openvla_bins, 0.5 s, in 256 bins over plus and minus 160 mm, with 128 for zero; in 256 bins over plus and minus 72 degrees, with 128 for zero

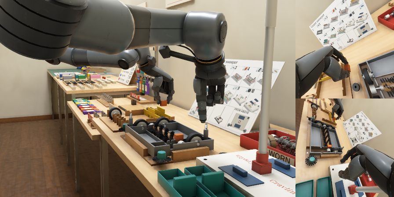R 139 38 736, 1 99 16, 35 -15 92, 16, tips 17 24 123, 25 68 125, 6 44 75, -13 40 66. L 58 6 1137, 0 99 16, -82 9 -56, 8, tips 15 -29 123, 25 -63 125, 6 -44 66, -13 -41 58. Base. Camera 1130, 0 -99 -16

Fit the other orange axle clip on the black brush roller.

128 128 128 128 128 128 42 128 128 128 128 128 128 128 128 128 128 128 128 103 154 74 128 132 129 0 129 128 128 128 128 128 128 128 127 128 127 127 128 128 128
